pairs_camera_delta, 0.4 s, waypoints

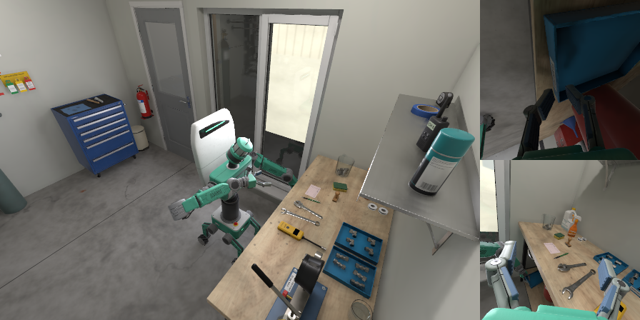R 163 113 1371, 94 -14 32, 35 50 -80, 116. L 613 609 2134, 10 100 -2, 93 -10 -34, 22. Base. Camera 2036, 0 -81 -58

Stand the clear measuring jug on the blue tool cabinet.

R: position x=+0 y=+0 z=+0 | L: position x=-89 y=-132 z=-18 rotation rx=+2.1 ry=+2.6 rz=+4.8 | base forward=+0 left=+0 turn_left=+0.0
